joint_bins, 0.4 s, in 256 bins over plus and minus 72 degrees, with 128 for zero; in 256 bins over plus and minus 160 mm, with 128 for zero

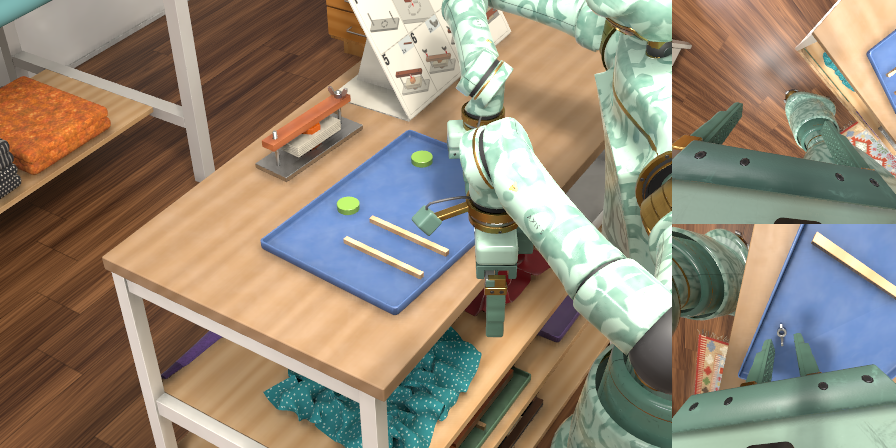R joints 109 39 -99 138 -123 100 -27, 349 -132 62, 1 -1 -100, 100 7 1, 28. L joints 143 77 -101 132 164 -132 106, 351 320 219, 0 0 -100, 0 -100 0, 110. Torso joints 228. Base. Camera 414 1307 1098, 10 -79 -61, -99 -8 -6

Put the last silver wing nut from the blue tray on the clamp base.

126 127 126 128 125 127 129 66 128 128 128 128 128 128 128 255 128 128 128 128
